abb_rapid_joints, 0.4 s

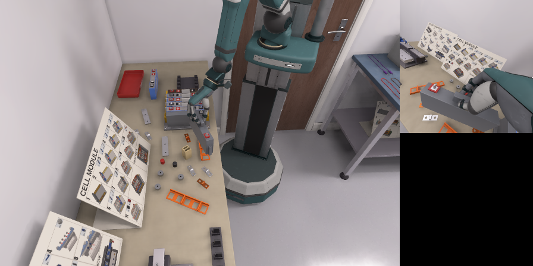R joints 24 34 134 -31 36, 510 -168 234, 32 24 -92, 61 -79 1, 9, tips 13 35 124, 23 57 125, 4 60 124. Torso joints 845. Base. Camera 1162 121 936, -62 -27 -74, -40 92 -1
MoveAbsJ [24.3,33.8,133.9,-30.9,35.8], vmax, fine, tool0;
g_MoveTo 8.5;
Set_thumb [13.4,34.6,124.3];
Set_index [22.8,56.7,125.4];
Set_middle [3.5,59.6,124.2];
Set_torso [844.5];
Set_base [0.0,0.0,0.0];

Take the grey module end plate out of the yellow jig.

MoveAbsJ [24.4,33.4,134.1,-30.9,35.7], vmax, fine, tool0;
g_MoveTo 0.0;
Set_thumb [20.4,58.6,114.2];
Set_index [20.3,40.7,118.4];
Set_middle [4.0,52.4,121.1];
Set_base [1.2,-0.1,-15.1];
